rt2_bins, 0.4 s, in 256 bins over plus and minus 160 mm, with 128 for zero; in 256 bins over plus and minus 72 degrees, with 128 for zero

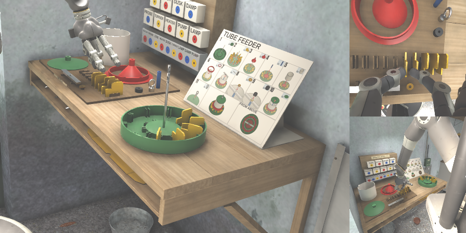R 428 359 935, 29 4 -96, 55 -82 14, 7, tips 0 -16 175, 30 124 157, 0 14 178, -30 125 157. Camera 703 -1223 1433, 2 92 -40, 100 2 10

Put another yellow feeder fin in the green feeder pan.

0 127 130 106 128 128 128 249 128 130 128 128 128 128 128 125 128 128 128 128
